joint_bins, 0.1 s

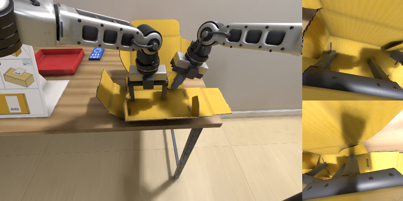R joints 95 34 -106 81 -68 61 -143, 525 -108 28, 4 37 -93, 5 -93 -37, 0. L joints 102 4 -117 74 -70 69 -116, 482 -7 15, 0 0 -100, 1 -100 0, 99. Torso joints 311. Base. Head -2 47. Camera 117 -2 384, 68 -3 -73, -4 -100 0

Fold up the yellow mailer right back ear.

142 140 119 156 120 118 143 0 128 128 128 129 128 128 128 232 128 128 128 128 128 128
